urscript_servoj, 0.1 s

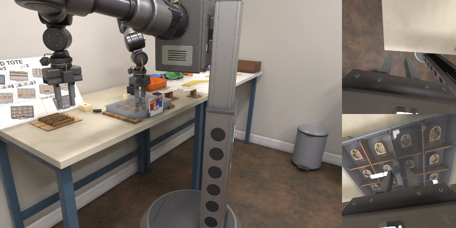R joints 91 -1 -115 130 -69 -15 56, 307 -60 63, 0 0 -100, -31 -95 0, 34. L joints 118 68 -123 134 -78 3 -53, 361 415 172, 0 0 -100, -45 -89 0, 32. Torso joints 755. Base. Camera -222 1085 425, 28 -90 -33, -95 -31 1
servoj([1.5906, -0.0218, -2.0156, 2.2632, -1.2096, -0.2662, 0.9730]) # right
rq_move(177) # right
servoj([2.0594, 1.1842, -2.1413, 2.3382, -1.3667, 0.0484, -0.9258]) # left
rq_move(182) # left
set_torso([0.755])
set_base([0.000, 0.000, 0.0000])

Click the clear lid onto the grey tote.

servoj([1.6068, -0.0215, -2.0036, 2.2751, -1.2122, -0.2504, 0.9844]) # right
set_base([0.000, 0.000, 0.0002])
